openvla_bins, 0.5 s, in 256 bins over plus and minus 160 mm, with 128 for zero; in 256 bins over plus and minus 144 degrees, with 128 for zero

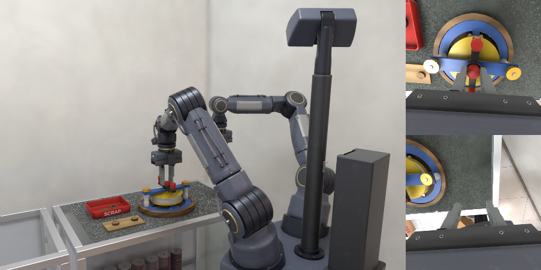R 58 102 1382, -2 98 18, 84 -8 53, 50. L -140 179 1329, -2 98 19, 84 -8 53, 25. Base. Camera 516, 1 -98 -18

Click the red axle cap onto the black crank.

128 128 128 128 128 128 115 128 118 126 128 128 128 0 128 128 128
